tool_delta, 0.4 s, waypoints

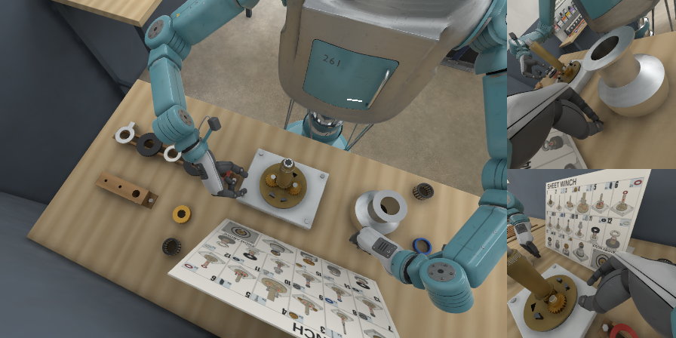R -51 627 204, 71 69 10, -8 21 -97, 13, tips 15 27 124, 16 67 125, 6 44 74. L 254 698 55, 0 100 0, 72 0 -69, 0, tips 15 -35 124, 16 -53 126, 7 -44 68. Base. Camera 725, -3 93 36, 100 4 0

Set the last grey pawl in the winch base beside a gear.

R500500499500500499501t500501500i500500500m500500500 L502512486500500462501t501494498i501507498m500500498 B500500500
